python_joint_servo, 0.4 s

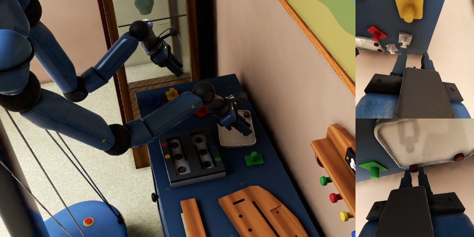R joints -17 31 72 -17 -68 -153, 731 -75 49, 62 -9 -78, 14 99 0, 20. L joints 11 9 118 12 -94 163, 568 264 106, 57 -10 -82, 17 98 0, 37. Torso joints 615. Base. Camera 336 -1272 1198, 10 75 -65, 98 -20 -8
right.servo_j([-0.303, 0.543, 1.259, -0.294, -1.186, -2.675])
right.gripper.move(0.020)
left.servo_j([0.194, 0.158, 2.068, 0.209, -1.644, 2.851])
left.gripper.move(0.037)
torso.move(0.615)
base.move(0.000, 0.000, 0.000)

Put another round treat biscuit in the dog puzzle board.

right.servo_j([-0.272, 0.382, 1.627, -0.258, -1.379, -2.763])
right.gripper.move(0.018)
